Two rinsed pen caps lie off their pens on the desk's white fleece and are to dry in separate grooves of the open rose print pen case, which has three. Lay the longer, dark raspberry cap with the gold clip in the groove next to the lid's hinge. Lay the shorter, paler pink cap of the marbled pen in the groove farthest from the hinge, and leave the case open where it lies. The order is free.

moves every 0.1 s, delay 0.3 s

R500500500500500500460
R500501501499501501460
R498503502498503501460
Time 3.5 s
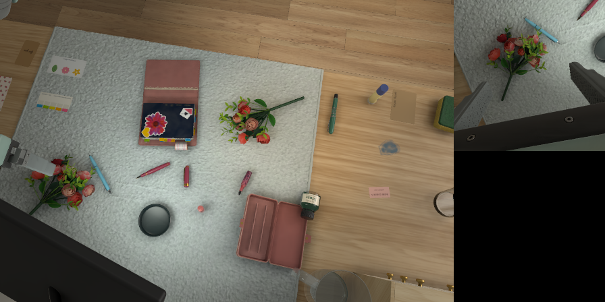C574 R398655286500600500598500482110e415588337

R496506504495506503500
R491509505491510505460
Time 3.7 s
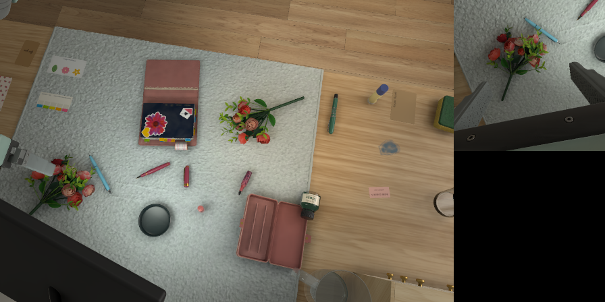C574 R398655286500600500598500482110e415588337

R490515509488513507460
R485518513486517510460
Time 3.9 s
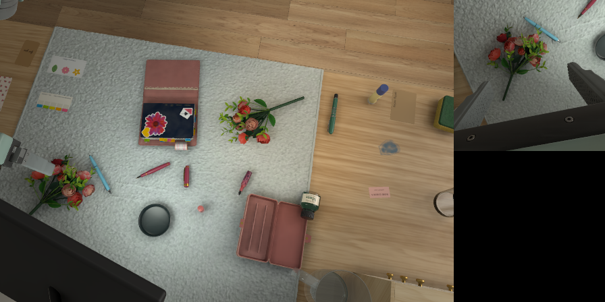C574 R397656287498600496597501478096e419589339

R483520515484520512460
R481520515482521513464e531554544
